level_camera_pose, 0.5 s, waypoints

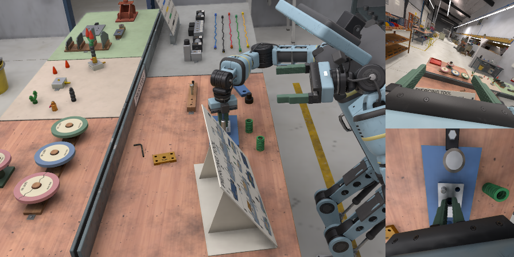R 66 956 1510, 0 100 0, 98 0 21, 12. L 192 501 965, -99 7 15, 14 -16 98, 110. Base. Camera 1013, -4 54 84, 100 7 0
R516739627500600500598500521012 L548625491401507515514484598110 B500500500

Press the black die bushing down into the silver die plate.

R517742628501600501598499521012
